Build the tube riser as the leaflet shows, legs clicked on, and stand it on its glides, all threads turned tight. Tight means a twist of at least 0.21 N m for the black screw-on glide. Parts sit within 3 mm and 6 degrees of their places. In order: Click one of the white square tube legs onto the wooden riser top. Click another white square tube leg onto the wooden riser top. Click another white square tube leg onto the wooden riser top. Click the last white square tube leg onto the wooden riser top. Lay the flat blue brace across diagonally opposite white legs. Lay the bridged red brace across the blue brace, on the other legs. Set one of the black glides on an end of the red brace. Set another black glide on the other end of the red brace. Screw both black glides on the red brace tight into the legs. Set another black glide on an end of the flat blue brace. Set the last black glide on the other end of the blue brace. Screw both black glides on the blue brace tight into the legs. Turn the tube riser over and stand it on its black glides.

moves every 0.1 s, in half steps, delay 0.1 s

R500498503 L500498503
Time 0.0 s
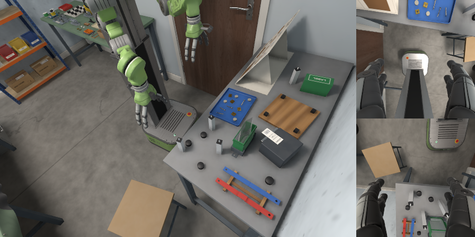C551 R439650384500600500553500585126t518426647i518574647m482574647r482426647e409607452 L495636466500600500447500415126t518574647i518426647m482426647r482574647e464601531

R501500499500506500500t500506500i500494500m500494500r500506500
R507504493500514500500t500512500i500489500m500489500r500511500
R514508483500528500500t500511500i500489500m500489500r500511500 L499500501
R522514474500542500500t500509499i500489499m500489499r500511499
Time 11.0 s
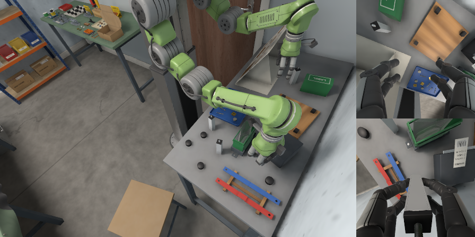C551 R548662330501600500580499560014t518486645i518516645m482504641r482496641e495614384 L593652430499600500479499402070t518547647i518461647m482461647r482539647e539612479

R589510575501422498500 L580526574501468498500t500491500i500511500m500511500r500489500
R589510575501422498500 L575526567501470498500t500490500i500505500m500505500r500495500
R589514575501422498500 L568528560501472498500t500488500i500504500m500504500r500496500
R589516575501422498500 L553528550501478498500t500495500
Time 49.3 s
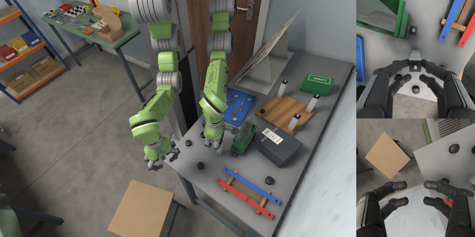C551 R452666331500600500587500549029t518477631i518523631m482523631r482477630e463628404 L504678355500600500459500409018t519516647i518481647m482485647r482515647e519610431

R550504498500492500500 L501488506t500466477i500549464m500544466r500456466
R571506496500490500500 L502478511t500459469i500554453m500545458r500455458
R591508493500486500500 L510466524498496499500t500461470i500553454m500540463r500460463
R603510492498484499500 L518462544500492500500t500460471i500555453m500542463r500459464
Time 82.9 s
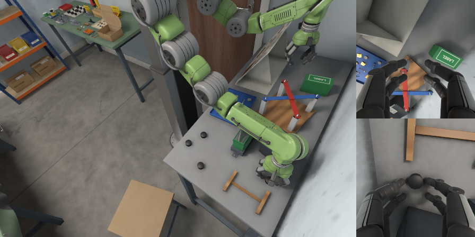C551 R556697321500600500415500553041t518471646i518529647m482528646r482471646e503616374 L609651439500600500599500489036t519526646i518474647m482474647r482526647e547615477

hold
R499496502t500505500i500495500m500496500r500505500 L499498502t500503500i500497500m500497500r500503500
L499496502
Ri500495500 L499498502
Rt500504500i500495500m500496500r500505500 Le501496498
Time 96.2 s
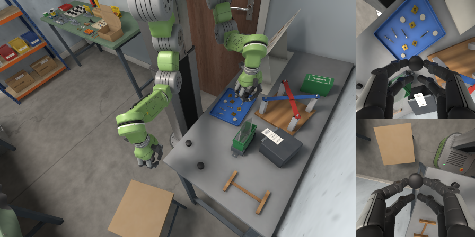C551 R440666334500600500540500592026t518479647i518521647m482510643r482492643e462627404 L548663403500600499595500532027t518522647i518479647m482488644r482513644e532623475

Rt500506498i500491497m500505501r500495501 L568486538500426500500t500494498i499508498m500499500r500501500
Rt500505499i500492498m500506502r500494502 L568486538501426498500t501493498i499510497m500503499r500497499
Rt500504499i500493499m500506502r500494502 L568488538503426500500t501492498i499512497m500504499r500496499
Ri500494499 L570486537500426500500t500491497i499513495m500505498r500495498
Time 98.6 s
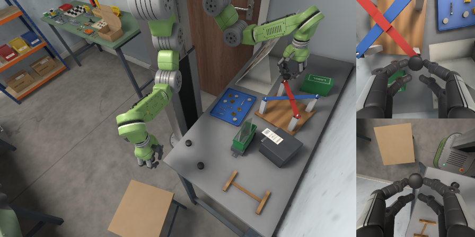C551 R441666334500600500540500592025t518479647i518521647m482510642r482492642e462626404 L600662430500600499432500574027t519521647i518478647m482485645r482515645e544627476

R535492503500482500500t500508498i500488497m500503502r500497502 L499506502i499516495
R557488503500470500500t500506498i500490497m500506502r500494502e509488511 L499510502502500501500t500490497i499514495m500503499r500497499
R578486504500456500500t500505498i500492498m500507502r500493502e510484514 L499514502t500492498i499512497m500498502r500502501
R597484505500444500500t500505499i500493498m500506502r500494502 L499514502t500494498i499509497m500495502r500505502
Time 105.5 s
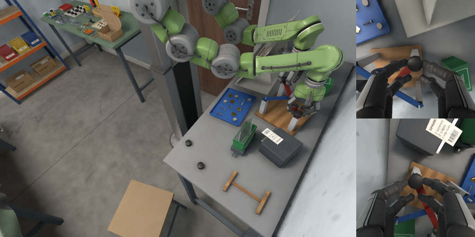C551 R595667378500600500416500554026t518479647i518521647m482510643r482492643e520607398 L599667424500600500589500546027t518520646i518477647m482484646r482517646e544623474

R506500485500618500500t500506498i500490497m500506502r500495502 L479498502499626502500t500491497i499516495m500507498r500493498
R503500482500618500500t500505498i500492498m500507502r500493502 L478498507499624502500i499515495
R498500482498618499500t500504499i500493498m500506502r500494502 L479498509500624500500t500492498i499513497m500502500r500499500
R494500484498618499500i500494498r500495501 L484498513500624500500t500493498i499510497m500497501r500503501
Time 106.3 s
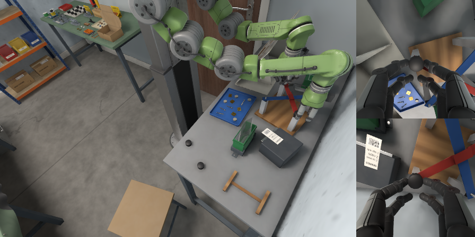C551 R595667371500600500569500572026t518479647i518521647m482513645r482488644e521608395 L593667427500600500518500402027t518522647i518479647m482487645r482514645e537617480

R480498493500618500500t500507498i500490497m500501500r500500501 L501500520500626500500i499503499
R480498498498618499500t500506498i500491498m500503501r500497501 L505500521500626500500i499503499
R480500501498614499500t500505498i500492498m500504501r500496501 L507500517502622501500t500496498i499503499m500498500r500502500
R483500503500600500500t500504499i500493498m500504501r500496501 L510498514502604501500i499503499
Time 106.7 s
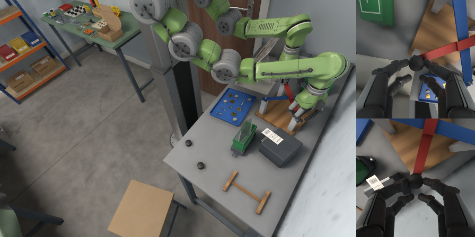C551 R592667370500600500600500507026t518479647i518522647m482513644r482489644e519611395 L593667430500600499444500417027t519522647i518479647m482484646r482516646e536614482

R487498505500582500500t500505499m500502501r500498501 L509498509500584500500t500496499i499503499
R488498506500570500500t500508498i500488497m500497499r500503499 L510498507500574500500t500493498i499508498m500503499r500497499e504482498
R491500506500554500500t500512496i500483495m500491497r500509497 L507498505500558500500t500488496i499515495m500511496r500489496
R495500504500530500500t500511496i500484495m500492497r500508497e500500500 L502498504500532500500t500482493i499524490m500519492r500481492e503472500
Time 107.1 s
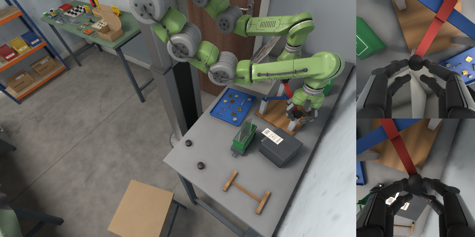C551 R589667371500600500583500444026t518479647i518521647m482514645r482487645e516613396 L596667432500600500403500474027t519522647i518479647m482484645r482516645e537610481

Rt500509497i500488496m500498499r500502499 Li499524490
Rt500507498i500491497m500504501r500496501 Lt499486495i499520493m500506498r500494498
Rt501506498i500492498m500506502r500494502 Lt499490497i499515495m500499501r500501501
Rt500503499i500496499m500502501r500498501 Lt500494499i500509498
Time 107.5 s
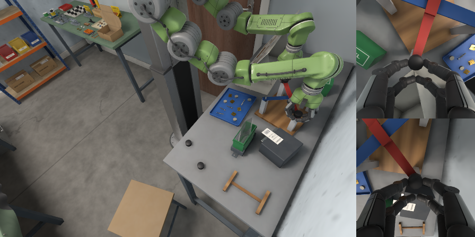C551 R589667371500600500578500437026t518479647i518521647m482510643r482491643e516613396 L596667432500600500401500483025t519521646i518479647m482494641r482506641e537607481

R497498500t500501500i500499500m500497499r500503499 L499496502t500499500i500501500m500501500r500499500
R497496500t500499500i500501500m500497499r500503499 L499494502t501500500i500499500m500500499r500500499
R497492500t500499500i500501500m500499499r500501499 L499492502t500501499i500499499m500499499r500501499
R501492498500478500500t500498500i500502500m500501500r500499500 L496492499500478500500t500501499i500498499m500498499r500502499
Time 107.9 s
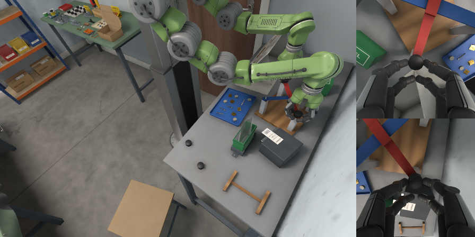C551 R589667371500600500578500437028t518477647i518522647m482511643r482491643e516613396 L596667432500600500402500483028t519522647i518478647m482493642r482507642e537607481

R508494496500432500500t500498500i500502500m500503500r500497500 L488494496500432500500t500502499i500497500m500497500r500503500
R513496495500394500500t500495500i500505500m500511502r500488502e511492495 L483498493501392498500t500506499i500495500m500488502r500512502e497510500
R515498496500376500500t500497499i500504499m500512502r500486502e520486492 L484500489501376498500t499505500m500485504r500514504
R517500500500374500500i500502499m500512502r500487502e519484494 L486500485500376500500t499502500i500498500m500486504r500514504
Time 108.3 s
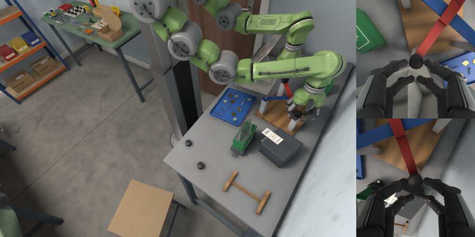C551 R591666370500600500599500484036t518473647i518526647m482516644r482485644e519611395 L594666431500600500423500436036t519527646i518474647m482487643r482514643e536609482

R517496504500374500500m500508502r500492502e520480497 L490498483498376499500m500491503r500509503
R513498509500374500500e516484499 L493500483500376500500m500495502
R512498514500374500500r500498501e513486502 L495498482500374500500m500497501r500503501
R510498517500376500500e510488502 L500498483500374500500
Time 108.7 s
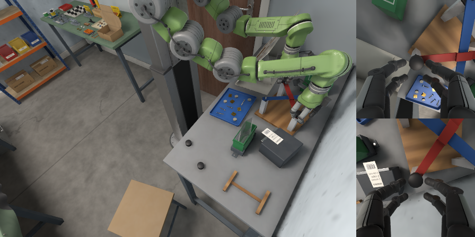C551 R595666371500600500574500567037t518473646i518527646m482526646r482474646e522608395 L593666427500600500500500400038t518527646i518473647m482475646r482525646e537613480

R506498516500376500500r500499500e507490505 L504498483501374498500
R500498517500374500500e501494506 L509498484501376498500m500499500
R496498519500374500500e498498506 L511500488500376500500
R493500520500376500500e494500508 L513500492498376499500
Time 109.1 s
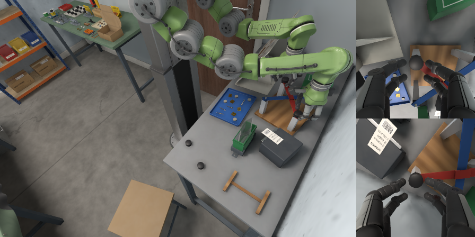C551 R596666374500600500495500600037t518473646i518527646m482526646r482474646e522607397 L594666424500600500578500437038t518527646i518473647m482474647r482526647e540616477

R490498518500376500500 L516498494500374500500
R487498515500374500500 L517498500500376500500
R482498512500374500500 L517498504500376500500
R480500508500376500500 L514498508501376498500
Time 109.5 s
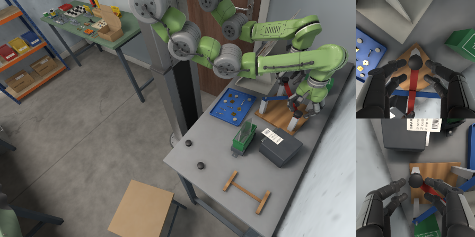C551 R595666378500600500427500568037t518473646i518527646m482526646r482473646e521607398 L597666423500600500600500509038t518527646i518473647m482473647r482526647e542618475

R478500507500376500500 L513498509501374498500
R479498502500374500500 L511498512501374498500
R478498497500374500500 L507498517500376500500
R479498492500374500500 L503498520500376500500
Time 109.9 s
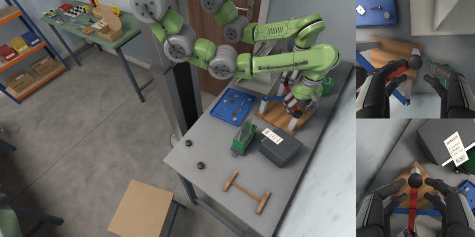C551 R591666379500600500403500476037t518473646i518527646m482526646r482473646e516609399 L601666425500600500546500589038t518527646i518473647m482473647r482526647e544622475

R481500489500374500500 L499500519500376500500
R486500485500374500500 L496498517501376498500
R490498483500376500500 L492500519501376498500
R493498483499376502500 L489500516500376500500
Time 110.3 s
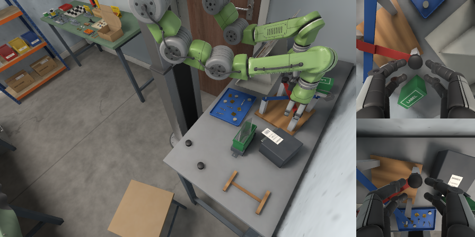C551 R588666376500600500457500410037t518473646i518527646m482526646r482473646e514608398 L601666429500600500461500592038t518527646i518473647m482473647r482526647e543626476

R497498483500374500500e504472491 L485498514500376500500e498512503
R499498484500396500500 L486498510500398500500
R499498492500442500500 L489500505500442500500
hold
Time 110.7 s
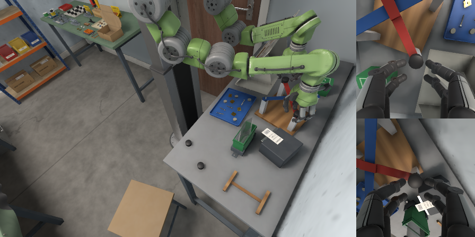C551 R588666373500600500533500406037t518473646i518527646m482526646r482473646e514603397 L599666432500600500408500539038t518527646i518473647m482473647r482526647e541628478

L497498500
hold
R497500500t500504500i500495500m500496500r500505500 L497500500t500496500i500505500m500505500r500495500
R497504500 L497504500
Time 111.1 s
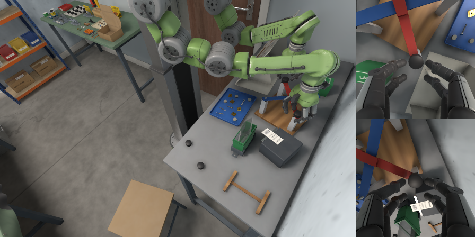C551 R588666373500600500536500407037t518473646i518527646m482526646r482473646e514603397 L598666432500600500407500536038t518527646i518473647m482473647r482526647e541628478

R497506500t500504500m500495500 L497506500t500496500i500506500m500505500r500495500
Rt500504500i500496500m500496500r500504500 Lt500496500i500505500m500504500r500496500
Rt500501500i500499500m500499500r500501500 Lt500498501i500501500m500501500r500499500
R497500500t500515495i500478492m500479492r500522492 Lt500485495i500523491m500522491r500478491
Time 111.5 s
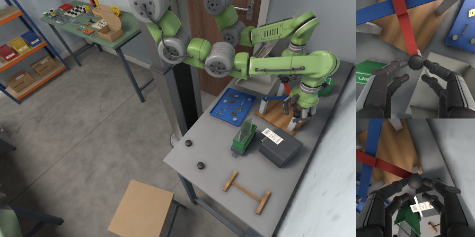C551 R588667373500600500536500407029t518477646i518522647m482521646r482479646e514604397 L598667432500600500407500536029t518523646i518478647m482479647r482521647e541628478

R498500503500522500500t500531484i500457474m500458475r500542474 L500500500501522498500t500470485i500544474m500542475r500458475
R496500512500568500500t500541474i500446457m500450459r500550459 L506500495500568500500t500464478i500551463m500546466r500454466
R497498518500608500500t500537478i500451465m500467475r500533475 L511498491500606500500t500470484i500544473m500526483r500474483
R499498519500624500500t501533483i500455472m500472483r500528483 L509498487500622500500t500474488i500539479m500521489r500479489
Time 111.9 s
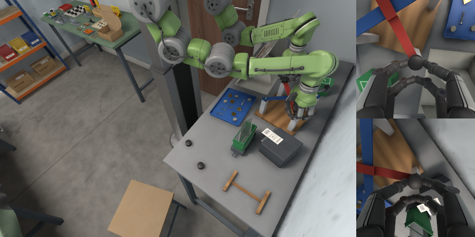C551 R588667374500600500506500400023t518480645i518520645m482505639r482496639e514605397 L600667431500600500422500562024t518520645i518480646m482495640r482505640e542628477

R505498518500626500500t501530485i500457475m500475486r500525486 L506498485500626500500t500480492i500532485m500514494r500486494
R508498516498626499500t501528487i500459478m500477487r500523487 L503498482500626500500t500483494i500529488m500511496r500489496
R511498512498626499500t500526489i500463481m500480488r500520488 L498498482500626500500t500486495i500525491m500507497r500493497
R513498509501624498500t500523491i500466484m500483491r500517491 L494498484500626500500t500489496i500520493m500503499r500497499
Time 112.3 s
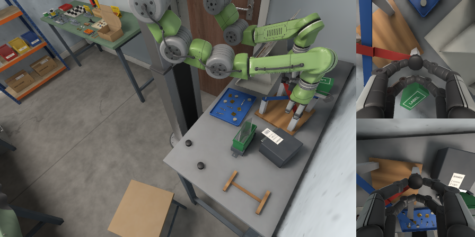C551 R589667378500600500427499432024t519480645i518520646m482505641r482495641e514607399 L601667428500600500498500600025t518520646i518479646m482494642r482505642e544625475

R515498506501626498500t500520492i500470486m500486493r500513493 L490500486499626502500t500492498i500516496m500499501r500500501
R516498501500626500500t500518493i500473489m500490495r500510495 L486500488500624500500t500494499i500513497m500497502r500503502
R517498497500626500500t500515495i500477491m500493497r500506497 L482500490500624500500t500496499i500511497m500495502r500505502
R516498494500626500500t500513496i500480493m500496498r500504498 L480500493500626500500t500497499i500509497m500494502r500506502
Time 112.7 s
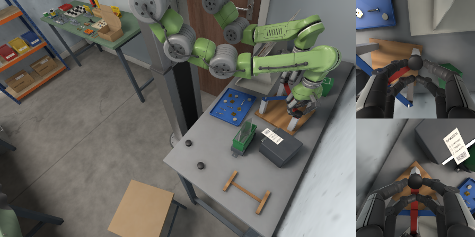C551 R593667379500600500401500514025t518479646i518520646m482506642r482495641e517608399 L600667424500600500576500565026t518521647i518478647m482492643r482508643e544623475

R514498490500626500500t500512496i500482494m500498499r500503499 L480500498500626500500t500497499i500508498m500494502r500506502
R512500486498624499500t500511497i500484495m500499500r500501500 L479500502500624500500t500497499i500507498
R509500484498624499500t500509497i500485495m500501500r500499500 L481500506500624500500t500497499i500506498m500497501r500503501
R504500481500626500500t501508498i500487496m500502501r500498501 L480500511500626500500m500497501r500503501
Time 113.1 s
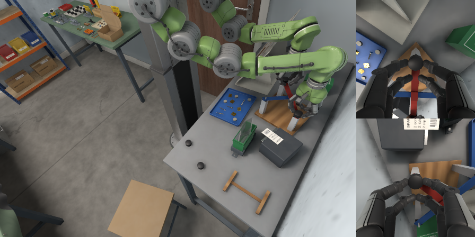C551 R596667376500600500457500591025t518479646i518521647m482507642r482493642e522606397 L595667423500600500596500472028t518522647i518478647m482486645r482514645e541619476

R499500480500626500500t501506499i500489497m500504502r500496502 L482500515500626500500i500507498m500499500r500501500
R497500480500626500500t500505499i500490498m500504502r500496502 L486500517500626500500t500494498i500510497m500503499r500497499
R493500483500626500500t500504499i500491498m500505502r500495502 L489500516500624500500t500491497i500514496m500508497r500492497
R487500484500626500500i500493498m500505501r500495501 L492500519500624500500t500487496i500517495m500511496r500489496
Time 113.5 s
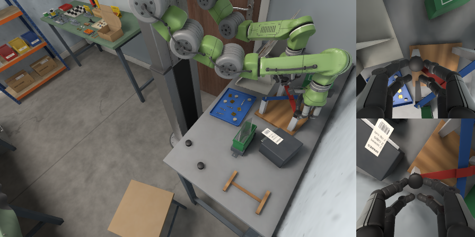C551 R596667373500600500533500594026t518479647i518521647m482511644r482490644e523606396 L593667426500600500549500413027t518522647i518480647m482486645r482514645e539617478

R483500486498626499500t500503499i500494498m500505501 L493500520500626500500t500488496i500516495m500508497r500492497
R481500489498626499500i500495499r500496501 L498500520500626500500t500490497i500512496m500502499r500498499
R480500493500624500500t500505499i500491498m500499500r500501500 L501500520500624500500t500492498i500509497m500497501r500503501
R478500497501624498500t500509497i500486496m500493498r500506498 L506500519500624500500t500493498i500507498m500495502r500505502
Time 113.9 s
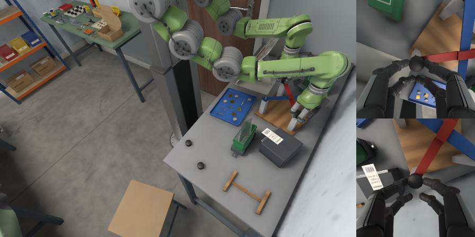C551 R593667370500600500597500523027t518478647i518522647m482515645r482485645e520609395 L593667430500600500453500412026t519523647i518481647m482492643r482507643e536613481

R477500501500624500500t500513495i500480493m500487495r500513495 L508500516500624500500t500494498i500505498m500494502r500506502
R479500505500626500500i500481493 L512500514502624501500t499495499i500504499m500495502r500505502
R483500507500604500500t500509497i500485495m500497499r500503499 L510500510502604501500i500504499m500496501r500504501
R489500505498558499500t500507498i500488497m500503502r500497502 L505500506500558500500t499493498i500507498m500500501r500501500
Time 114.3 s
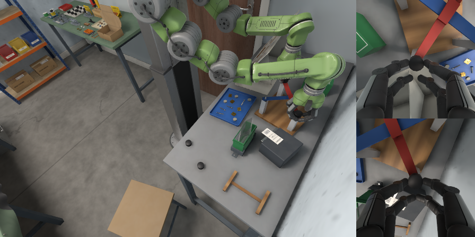C551 R590667371500600500586500450025t518479646i518520647m482507642r482494642e517612395 L595667432500600500405500468027t519523647i518480647m482487645r482513645e536610482

Rt500506498i500491497m500506502r500494502e499504502 Li500508498m500502500r500498500e500480500
Rt500505499i500493498m500507502r500494502 Li500508498m500501500r500499500
Rt500504499i500494499m500506502r500494502 Lt500495498i500506498m500499500
Rt500505499i500492498m500503501r500497501 Lm500498500r500502500
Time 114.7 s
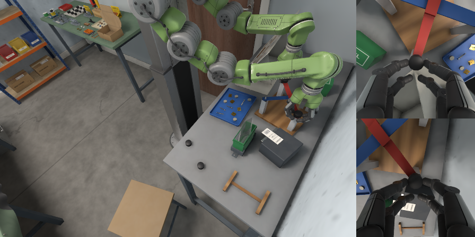C551 R589667371500600500578499437026t518478647i518521647m482512644r482488644e516613396 L596667432500600500401500483027t518522647i518479647m482487645r482512645e536607482

Rt500503499i500495499m500499500r500501500 L499498502t500498499i500503499m500499500r500501500
R497498500t500501500i500499500m500498499r500502499 Lt500499500i500501500m500501500r500499500
R497496500t500499500i500501500m500499499r500501499 L499494502t500501500i500499500m500501500r500499500
R497494500t500498500i500502500m500501500r500499500 L499492502t500501500i500498500m500499500r500501500
R501492498500478500500t500498500i500502500m500502500r500498500 L496492499501478498500t500502500i500497500m500498500r500503500
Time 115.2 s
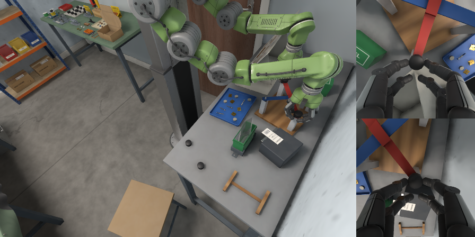C551 R589667371500600500578500437029t518477647i518522647m482513644r482488644e516613396 L596667432500600500402500483029t519524647i518478647m482487645r482513645e536607482

R508494496500432500500t500497500i500503500m500503500r500497500 L488494496501432498500t500502500i500497500m500496500r500504500
R513496495500394500500t500496500i500504500m500510501r500490501 L483498493500394500500t500505500i500495500m500489501r500511501
R515498496500378500500t500498500m500511502r500489502 L482500490500380500500m500489501r500511501
R517498500500376500500r500490502 L486498485500378500500t500501500
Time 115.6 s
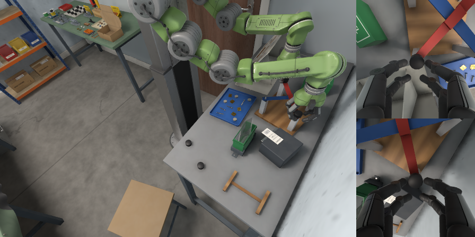C551 R592666370500600500600500495037t518473647i518526647m482521645r482480645e519610395 L594666431500600500430500428039t519529647i518474647m482478646r482522646e536610482

R517498504500376500500m500506501r500494501 L488498482500376500500t500498500i500499500r500505501
R516498509500374500500r500496501 L493498483501376498500
R511498512500374500500 L495500482501376498500m500499500
R508498516500376500500 L500500483500376500500
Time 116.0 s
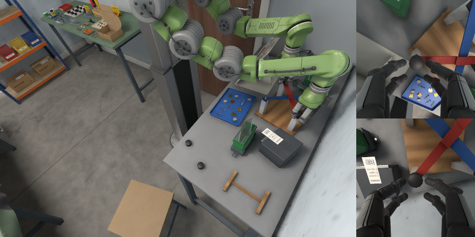C551 R595666371500600500567500574038t518473647i518527647m482526646r482474647e522607395 L592666427500600501510501401038t519527647i518473647m482474646r482526647e537613480

R505498518500378500500 L504498483498378499500
R502498518500376500500 L508498486500378500500
R496498519500374500500 L511498488500376500500
R495498518500376500500 L514498490501376498500
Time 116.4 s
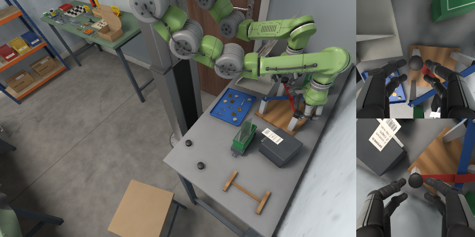C551 R596666375500600500497500600038t518473647i518527647m482526646r482473647e522606396 L594666424499600500576500435038t519527647i518473647m482474646r482526647e539616478

R490498518500376500500 L516498494501376498500
R487500515501376498500 L516498499500378500500
R484500513501376498500 L515500503500378500500
R481498509500376500500 L515500506501376498500
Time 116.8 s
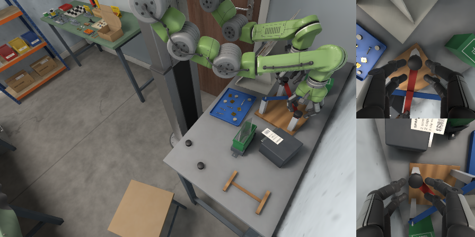C551 R595666378500600500415500553038t518473647i518527647m482526646r482473647e520607398 L598666424499600500596501527038t519527647i518473647m482474646r482526647e543620475

R479498505500376500500 L513498509501376498500
R477498501500374500500 L511498512500376500500
R478498497500374500500 L508498516500378500500
R480498493500376500500 L505498518501378498500
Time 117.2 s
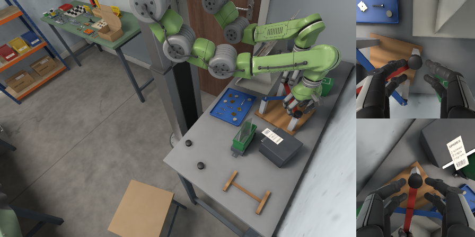C551 R591666379500600500405500468038t518473647i518527647m482526646r482473647e516608399 L601666426499600500541500591038t519527647i518473647m482474646r482526647e544623475

R482500490500376500500 L499498519501378498500
R485500487500376500500 L496500519500376500500
R487498484500376500500 L493500517500376500500
R491498481500376500500 L489500516501376498500
